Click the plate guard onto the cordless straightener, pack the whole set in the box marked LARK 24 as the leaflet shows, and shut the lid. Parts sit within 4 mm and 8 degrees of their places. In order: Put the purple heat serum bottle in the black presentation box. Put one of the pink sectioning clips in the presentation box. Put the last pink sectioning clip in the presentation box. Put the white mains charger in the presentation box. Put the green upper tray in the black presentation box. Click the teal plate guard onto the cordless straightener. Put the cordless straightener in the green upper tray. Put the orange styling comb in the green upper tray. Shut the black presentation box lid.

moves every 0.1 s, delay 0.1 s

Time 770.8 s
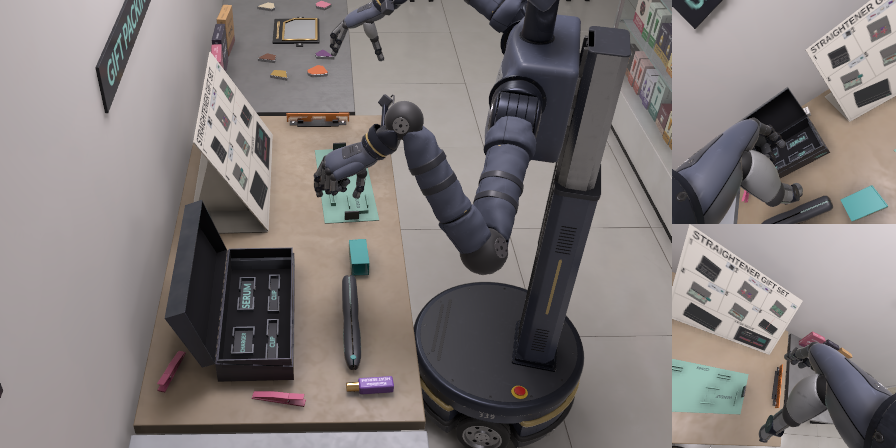C540 R512731693500600500403500525096t515488623i521606624m504606625r487607622l472604602e560693763 L500746566488599505598511514037t515490624i516418625m506456575r490460566l478461560e573760542

L512532449502470505500t501484498i501515498m500500497r500500498l501500498e528537515
L511533449502470504500t500498500i500503500m500501500r501500500l501500500e525532516
L511533448502469503500t499502500m500500501r500500501
L512532448502469502500t499504501i499496501r500500501l500500501
L512532448502469502500
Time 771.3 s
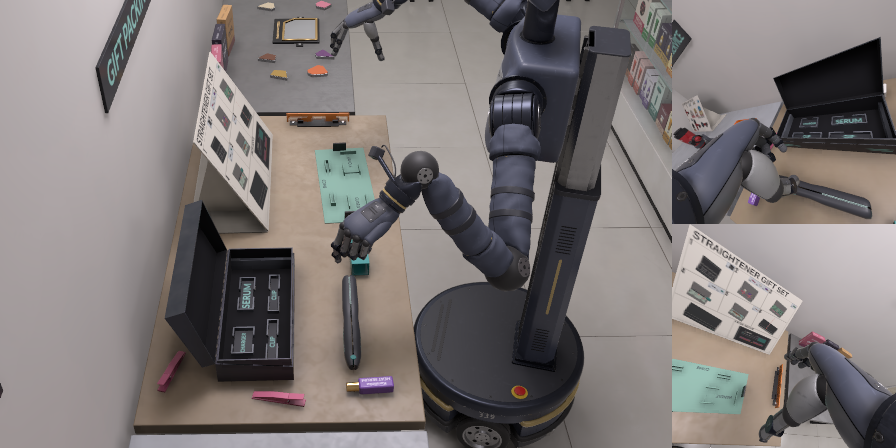C540 R512731693500600500403500525096t515488623i521606624m504606625r487607622l472604602e560694763 L506763538479598501574516565025t515482624i516426625m506457574r490460566l479461560e588778549

L511532449503469501500t500499500
L511532449504470501500e506508506
L510531449505470501500e501505504
L510530449507470502500e495503504
L510529453507472502500e491502503
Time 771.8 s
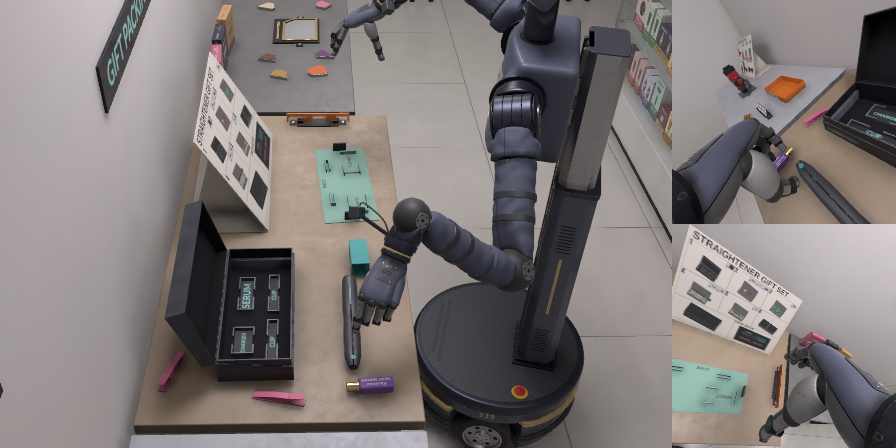C540 R512731693500600500403500525096t515488623i521606624m504606625r487607622l472604602e560694763 L512780511477597497528509596025t515481624i515425625m506456574r490460566l479461560e592785554

L510529457506474502500e490501502
L507528467505480502500
L504526480503488502500
L503519491501494501500
L501508497
